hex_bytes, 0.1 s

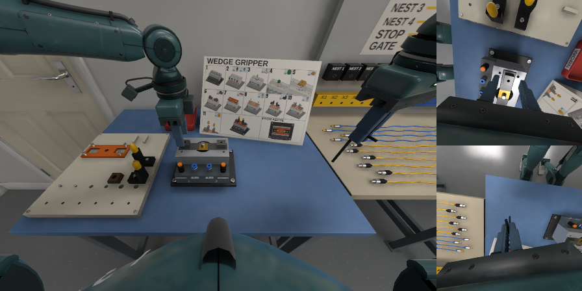R 275 177 219, -1 100 3, -93 0 -36, 4. L -101 257 315, 1 100 0, 0 0 100, 42. Base. Head 0 43. Camera 1246, 0 68 73, 100 0 0

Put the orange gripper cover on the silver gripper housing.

800800800800800800FFF91783B7EA80080080058C800800800800800
